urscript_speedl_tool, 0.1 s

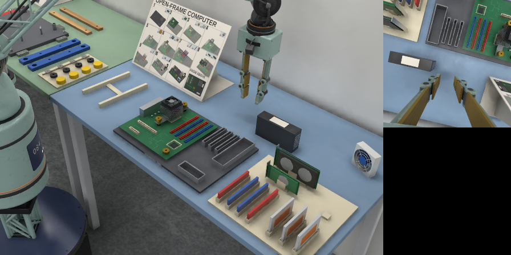R 215 848 1295, -2 100 0, -79 -2 61, 46. Base. Camera 1744, 0 61 79, 100 -1 0

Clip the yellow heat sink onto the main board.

speedl(in_tool([-0.091, -0.148, 0.111, 0.00, -0.03, -1.04]), a=5)
rq_move(189)
set_base([0.000, 0.000, 0.00])
